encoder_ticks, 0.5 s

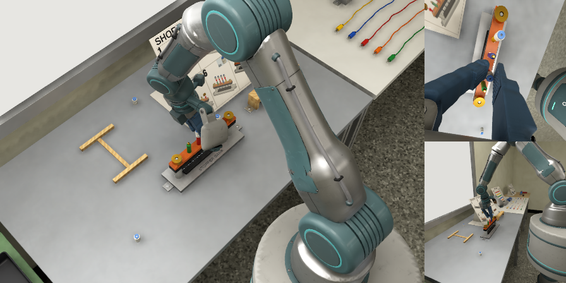R joints -2 37 113 -23 41 -75, 497 -46 142, -13 -26 -96, -98 -8 16, 13. Torso joints 276. Camera -98 416 1187, 43 -36 -82, -64 -77 0
2023,2464,3336,1786,2514,1198,13,276

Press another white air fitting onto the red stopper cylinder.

2028,2437,3393,1739,2417,1257,0,276
